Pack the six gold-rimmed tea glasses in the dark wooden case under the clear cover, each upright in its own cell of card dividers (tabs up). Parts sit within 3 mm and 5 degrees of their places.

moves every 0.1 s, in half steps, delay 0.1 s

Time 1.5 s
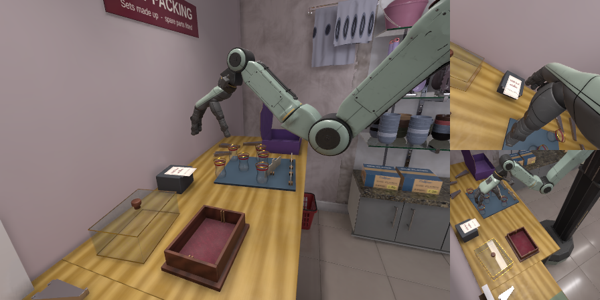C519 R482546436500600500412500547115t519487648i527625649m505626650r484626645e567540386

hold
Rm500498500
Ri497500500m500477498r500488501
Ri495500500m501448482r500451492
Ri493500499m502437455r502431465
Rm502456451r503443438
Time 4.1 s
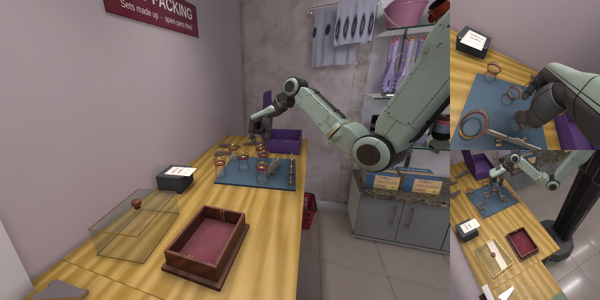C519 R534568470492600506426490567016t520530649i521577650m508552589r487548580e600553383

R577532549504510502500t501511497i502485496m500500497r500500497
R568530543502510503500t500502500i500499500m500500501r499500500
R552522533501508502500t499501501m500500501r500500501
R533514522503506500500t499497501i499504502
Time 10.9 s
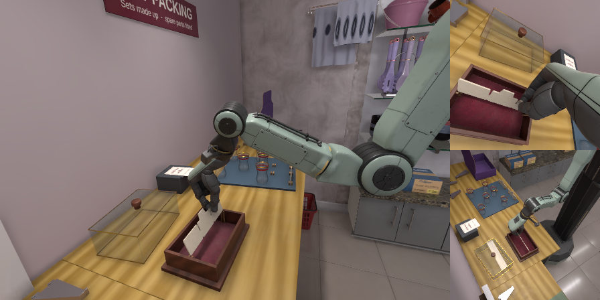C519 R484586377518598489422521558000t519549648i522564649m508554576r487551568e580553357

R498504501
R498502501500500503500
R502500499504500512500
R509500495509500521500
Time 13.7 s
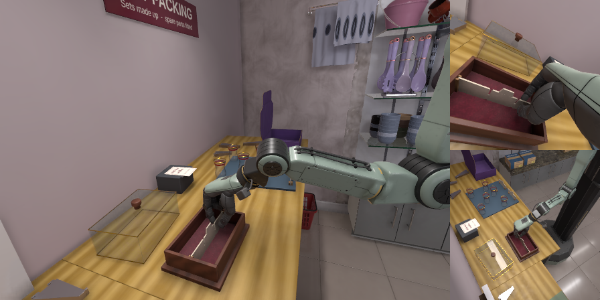C519 R487597376486599502420487559004t519540648i521573649m508553580r487549573e606559352

Rm500501505r500500505
Rm500501505r500500503
hold
Rm500500503
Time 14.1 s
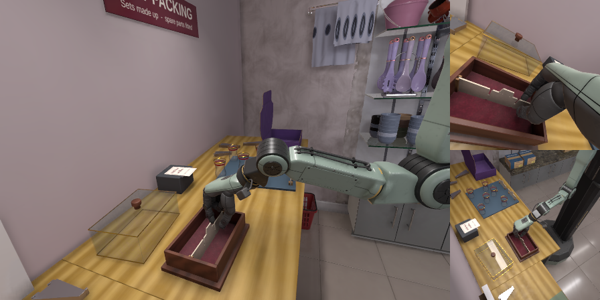C519 R487597376486599502420487559005t519539649i521574650m508553587r487549579e606559352

R500496500
R500482500
R500466500
R502444503
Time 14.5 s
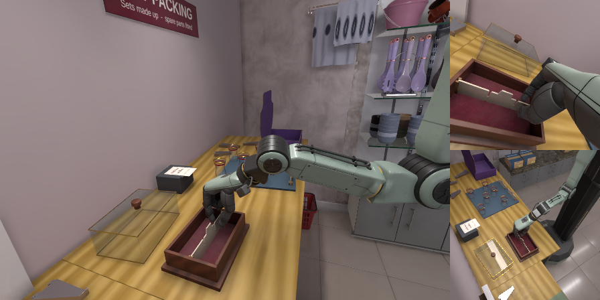C519 R487594376486599502420487559005t519539649i521573650m508553589r487548579e606559352

R507428509
R533444535
R561472561502498499500
R575488576502496499500
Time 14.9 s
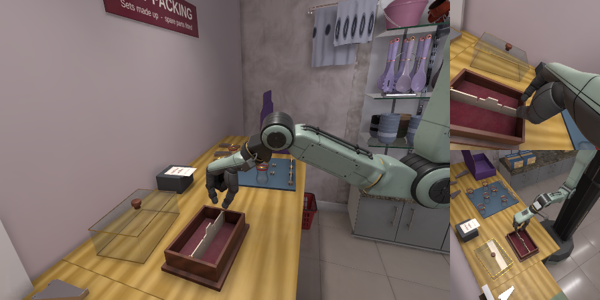C519 R492582381486599502420487559005t519539649i521573650m508553589r487548579e606559352

R578494579
R576496577502498499500
R575496576
R575494578503498498500
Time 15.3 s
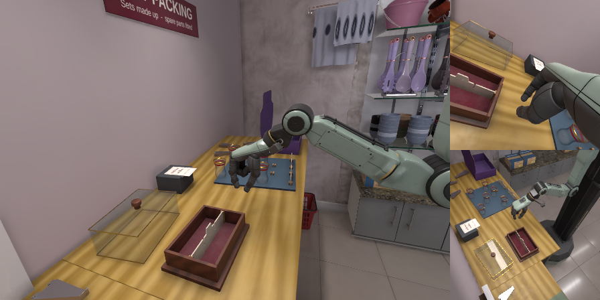C519 R509580398486599502419487557005t519539649i521573650m508553589r487548579e616560351

R575494578
R576496577502498499500
R576496577502498499500
R575496576503498498500
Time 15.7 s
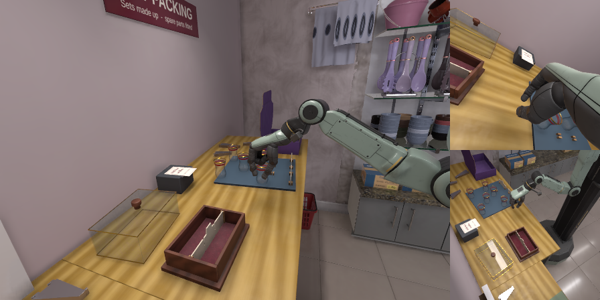C519 R526579416486599503417487555005t519539649i521573650m508553589r487548579e620560348

R574496577503498498500
R575496578503498498500
R575498578503498498500
R576500577502498499500
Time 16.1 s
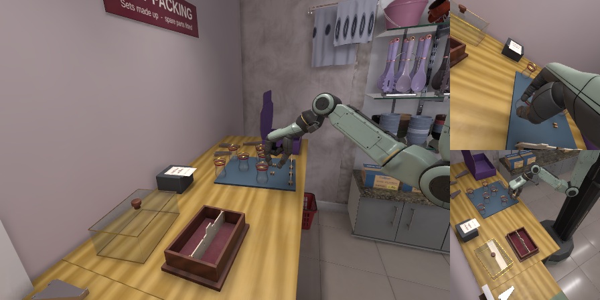C519 R543578433486599505416486553005t519539649i521573650m508553589r487548579e618560349

R574500577502498499500
R569502571
R562502563502498496500
R544500546
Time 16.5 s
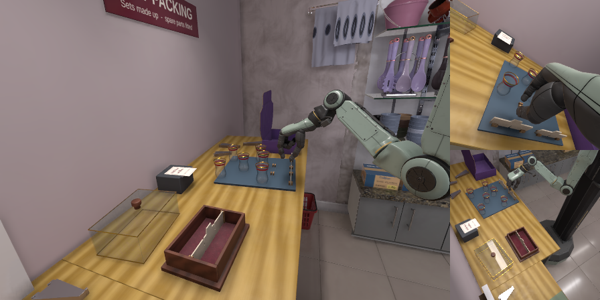C519 R559578449486599505415485551005t519539649i521573650m508553589r487548579e615560357

R527498527
R511500511
R502500503
hold
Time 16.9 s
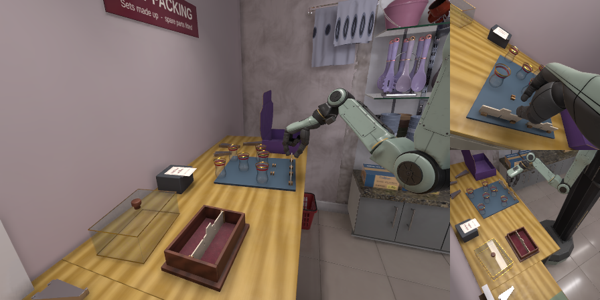C519 R564578454487599505415486551005t519539649i521573650m508553589r487548579e614559362

hold
R500512500
R498526501
R497540500
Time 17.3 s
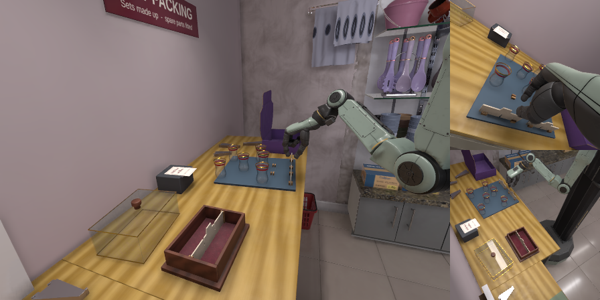C519 R564580454487599505415486551005t519539649i521573650m508553589r487548579e614559362

R499550498
R500554500
R500550500t500502500i500497500
R500538500t500506500i500494500
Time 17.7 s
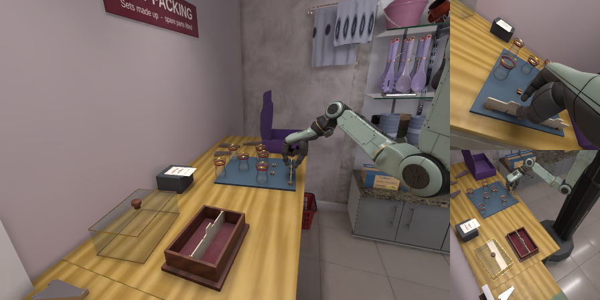C519 R564591455487599505415486551004t519539649i521573650m508553589r487548579e615559359

R500524500i500494500
R502512499t500505500i501494500
Rt500505500i501494500
Rt500505500
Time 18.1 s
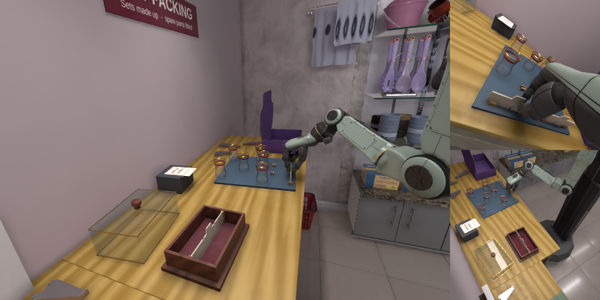C519 R564596455487599506415486551000t519546649i522566651m508553589r487548579e615560357

Rt501506498i501493497
R500498500t502517493i503481492m500500497r500500497
R498484501t503528487i505472486m500500496r500500496
R498466501t504530486i506470485m500500496
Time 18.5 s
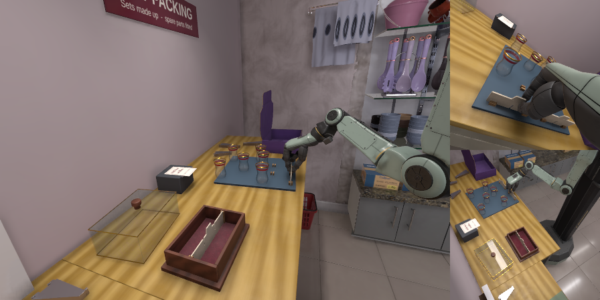C519 R564595454487599505415486551000t519548648i522564650m508553587r487548577e615560357

R500442500i506470485m500500496r500500497
R498424497500498500500m500500496r500500497
R489416489500492500500m500500496r500500497
R476422476500486500500m500500496r500501497
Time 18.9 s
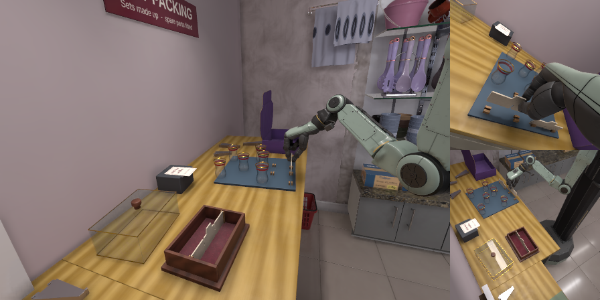C519 R563581454487599506414486550000t519549648i522563650m508553582r487548573e615559360

R456442458501476502500
R438466442501466502500m500500497r500501497
R428484432501462502500
R427494430501462502500m500501497r500501498
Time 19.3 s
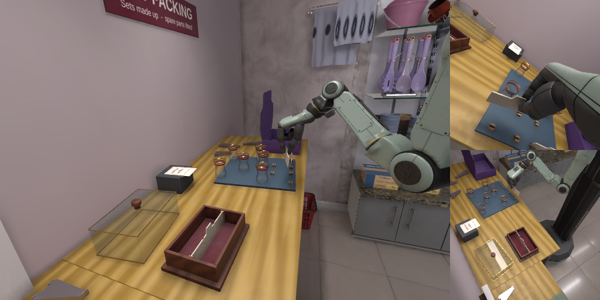C519 R553570444486599505406485531000t519549648i522563650m508553578r487550570e613559364

R427500427501462502500
R427502427500462503500r500502499
R426502429500462503500
R426504429501462502500
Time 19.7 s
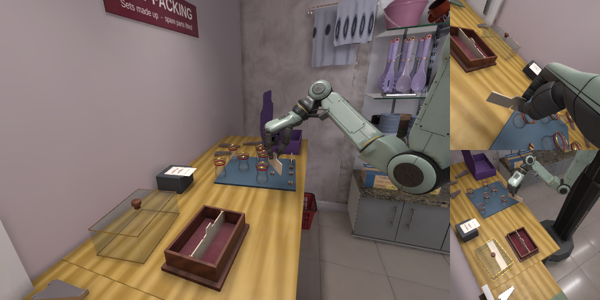C519 R537570428485599502401484504000t519549648i522563650m508554576r487551568e610559363

R426506429501462502500
R426506429500462503500
R426506429500462503500
R426508429500462503500
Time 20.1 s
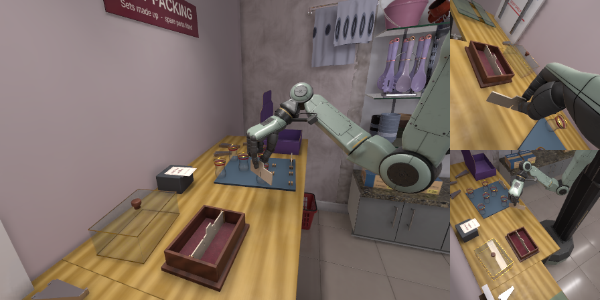C519 R521571412484599499404484475000t519549648i522563650m508554576r487552568e606558365

R426510429500462503500
R426508429501462502500
R426508429501462502500
R426508429501464504500
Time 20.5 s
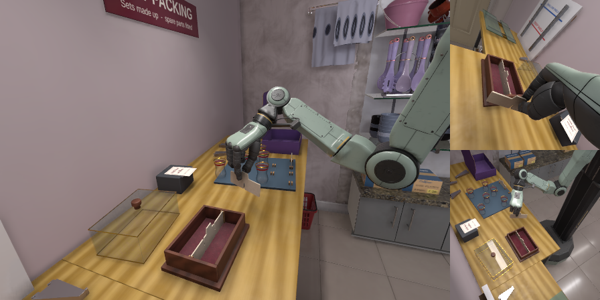C519 R505573397485599496415485449000t519549648i522563650m508554575r487552568e597557368

R426508429501464504500
R426510429500462503500
R432516434501464502500
R440522443501470502500
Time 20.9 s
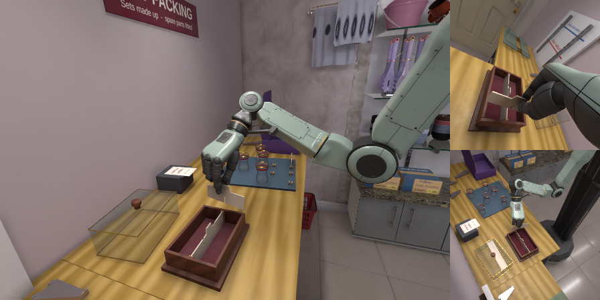C519 R489575381485599493433485427000t519549648i522563650m508554575r487552568e585553370

R460528463500480503500t506529486
R484528482
R498518494498498501500
R502506499
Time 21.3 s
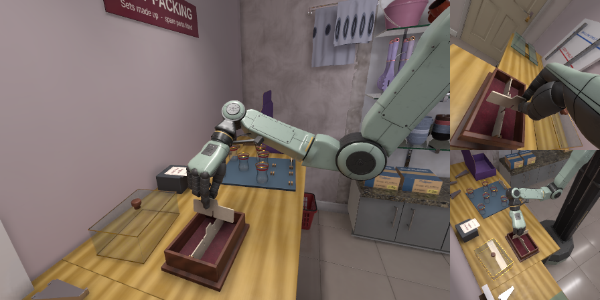C519 R482580374486599492442485420000t519548648i522563650m508554575r487552568e578550370

hold
hold
R497508500
R497514500500502500500
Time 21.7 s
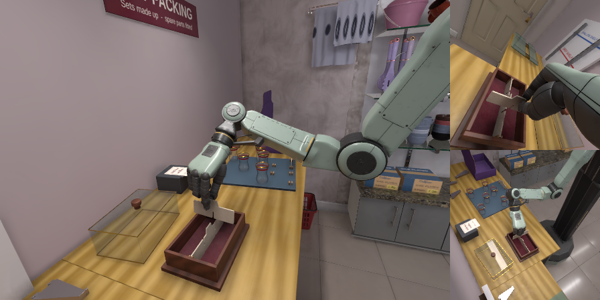C519 R482581374485599491443484420000t519548648i522563650m508554575r487552568e578550370

R500516500
R500516500
R500512500
R502510499
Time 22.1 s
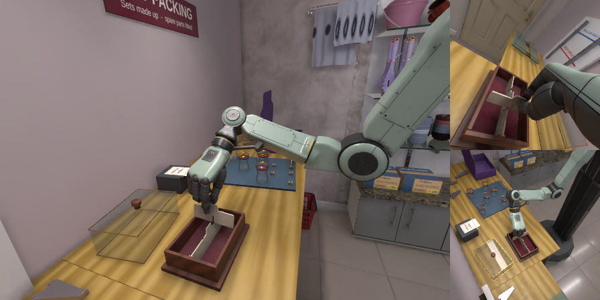C519 R481584374485599491442484420000t519548648i522563650m508554575r487552568e579551370

R502510499499500498500
R500512500499500496500
R497516502498500494500
R497522502497500492500
